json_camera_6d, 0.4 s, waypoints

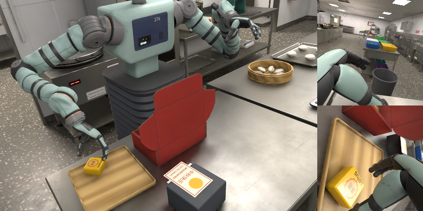R -220 164 826, -5 99 13, 98 7 -19, 76, tips 13 -5 105, 18 84 105, 3 84 105. L 286 -236 864, -27 85 -44, -82 3 57, 81, tips 13 10 103, 18 -89 104, 3 -89 105. Base. Camera 591, -10 -87 -49
{"right": {"position": [-0.220, 0.164, 0.826], "rotation": [0.196, -0.114, 0.974, 0.979, 0.073, -0.189], "gripper": 0.076, "thumb": [0.013, -0.005, 0.105], "index": [0.018, 0.084, 0.105], "middle": [0.003, 0.084, 0.105]}, "left": {"position": [0.286, -0.236, 0.864], "rotation": [-0.499, -0.521, -0.693, -0.822, 0.031, 0.569], "gripper": 0.081, "thumb": [0.013, 0.010, 0.103], "index": [0.018, -0.089, 0.104], "middle": [0.003, -0.089, 0.105]}, "base": [0.000, 0.000, 0.000]}

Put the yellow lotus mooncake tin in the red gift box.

{"right": {"position": [-0.217, 0.191, 0.841], "rotation": [0.195, -0.114, 0.974, 0.979, 0.073, -0.188], "gripper": 0.071, "thumb": [0.013, 0.000, 0.105], "index": [0.018, 0.081, 0.106], "middle": [0.003, 0.082, 0.105]}, "left": {"position": [0.286, -0.235, 0.864], "rotation": [-0.499, -0.521, -0.693, -0.822, 0.031, 0.569], "gripper": 0.081, "thumb": [0.013, 0.010, 0.103], "index": [0.018, -0.089, 0.104], "middle": [0.003, -0.089, 0.105]}, "base": [0.000, 0.000, 0.000]}
